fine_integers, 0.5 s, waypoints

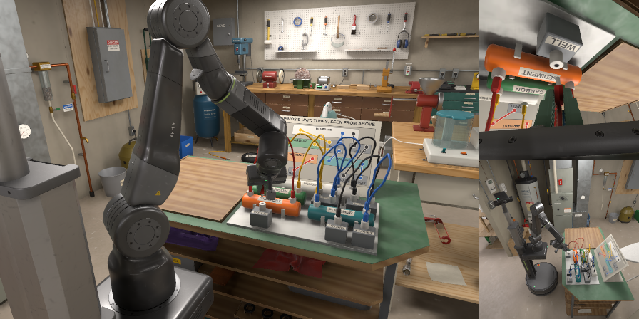R 461 -155 1013, 57 33 -75, -50 86 -1, 12. Base. Camera -432 -467 1445, 86 37 -33, 39 -92 -2
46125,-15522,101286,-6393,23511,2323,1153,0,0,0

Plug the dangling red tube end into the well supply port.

46085,-15586,100283,-6398,23521,2303,0,2,-6,1
